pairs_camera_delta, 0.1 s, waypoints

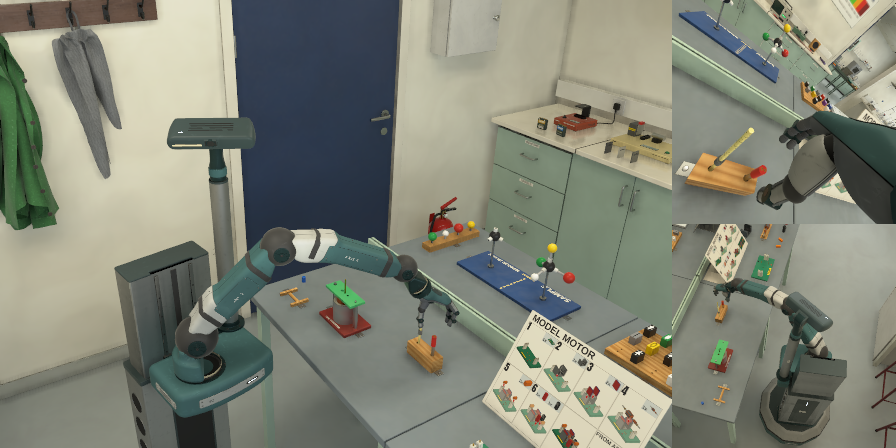R 292 290 1885, -1 89 45, 98 -8 19, 70, tips 15 4 124, 24 89 126, 6 90 126. Base. Camera 1281, 1 -89 -46

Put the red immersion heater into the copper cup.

position x=+0 y=+1 z=+0 rotation rx=+0.0 ry=+0.0 rz=-0.2 grip=+1 thumb thumb_x=+0 thumb_y=+0 thumb_z=+0 index index_x=+0 index_y=+1 index_z=+0 middle middle_x=+0 middle_y=+0 middle_z=+0 | base forward=+1 left=+0 turn_left=+0.0
